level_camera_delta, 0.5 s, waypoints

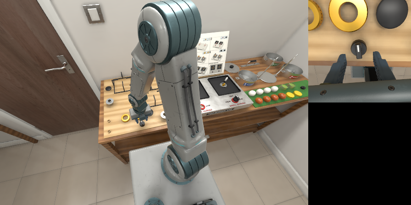R -75 657 341, 0 100 0, 95 0 33, 46. Base. Head -14 54. Camera 727, 0 81 58, 100 0 0

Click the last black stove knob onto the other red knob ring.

R498534502499498500478 B500500501
